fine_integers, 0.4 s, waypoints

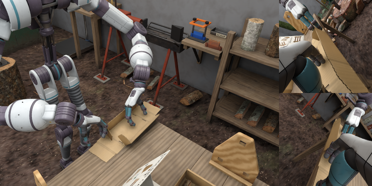R 528 -178 839, 26 -3 -97, -1 100 -3, 67, tips 21 13 153, 30 104 154, 7 96 154. L 581 90 822, 43 -2 -90, -1 100 -3, 95, tips 18 1 152, 25 -114 154, 6 -115 155. Base. Camera 1211 -671 1772, -50 61 -62, 77 64 1
52828,-17788,83889,-214,28809,-400,6658,2141,1282,15338,3000,10357,15448,729,9603,15439,58104,8959,82173,-215,26926,-387,9481,1807,56,15247,2542,-11442,15432,556,-11488,15463,0,0,0

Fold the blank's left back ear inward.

52816,-11540,83289,-90,29502,-497,7205,2121,1349,15379,2997,10375,15448,469,10762,15421,58022,9021,80837,-127,27037,-246,9261,2172,-204,15312,2951,-11529,15511,587,-11446,15461,13,-4,-2
